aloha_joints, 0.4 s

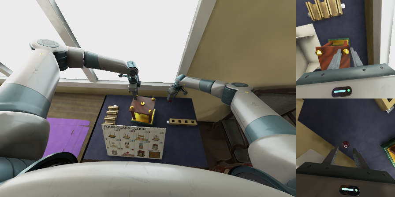R joints 66 25 -98 65 -105 57 13, 710 -179 855, 12 8 -99, -54 84 0, 60. L joints 89 27 -115 98 86 -65 -21, 595 131 1004, 0 0 -100, 100 -5 0, 37. Torso joints 914. Base. Camera 131 5 1629, 58 4 -81, 7 -100 0
[1.559, 0.476, -2.009, 1.709, 1.493, -1.133, -0.364, 0.29, 1.156, 0.429, -1.709, 1.130, -1.839, 0.995, 0.222, 0.47, 0.914, 0.000, 0.000, 0.000]

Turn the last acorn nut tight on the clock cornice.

[1.533, 0.486, -1.980, 1.709, 1.470, -1.148, 0.584, 0.29, 1.150, 0.425, -1.709, 1.120, -1.839, 0.990, 0.217, 0.47, 0.918, 0.000, 0.000, 0.000]
